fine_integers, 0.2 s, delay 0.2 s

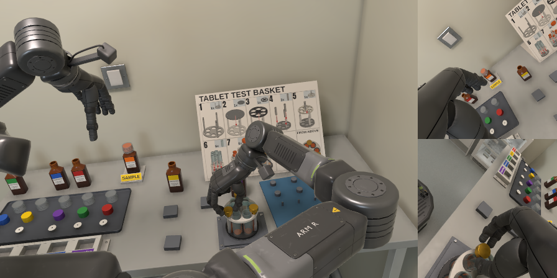R 458 -264 108, 0 1 -100, -11 99 1, 22, tips 14 28 124, 24 65 125, 6 64 125, -10 41 58, -22 40 52. L 437 -12 407, 0 0 -100, -100 0 0, 96, tips 15 12 123, 21 -106 124, 4 -106 125, -13 -107 122, -28 -104 102. Base. Camera -198 -300 721, 85 8 -51, 2 -99 -11
45839,-26417,10800,-1683,31340,118,2181,1437,2765,12417,2369,6479,12518,605,6414,12482,-952,4068,5762,-2188,4032,5217,43718,-1226,40657,22227,-22170,30,9600,1505,1200,12308,2108,-10565,12424,399,-10619,12530,-1252,-10689,12154,-2812,-10438,10221,0,0,0

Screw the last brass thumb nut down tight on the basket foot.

45916,-26453,10734,1279,31391,46,253,1748,4975,11715,2270,5450,12219,605,5507,12089,-1048,4039,6303,-2065,3987,5641,43792,-1186,40657,22228,-22168,34,9600,1505,1200,12308,2108,-10565,12424,399,-10619,12530,-1252,-10689,12154,-2812,-10438,10221,-1,16,2
